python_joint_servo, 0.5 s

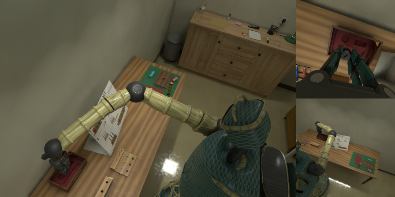R joints 105 0 66 70 114 74 64, 815 210 139, -1 0 -100, -2 -100 0, 25. Torso joints 607. Base. Camera 351 550 1315, 14 -65 -74, -93 -34 13
arm.servo_j([1.835, 0.001, 1.144, 1.218, 1.992, 1.286, 1.119])
arm.gripper.move(0.025)
torso.move(0.607)
base.move(0.000, 0.000, 0.000)

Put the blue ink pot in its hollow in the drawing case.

arm.servo_j([1.779, -0.065, 1.136, 1.068, 1.984, 1.299, 1.053])
arm.gripper.move(0.016)
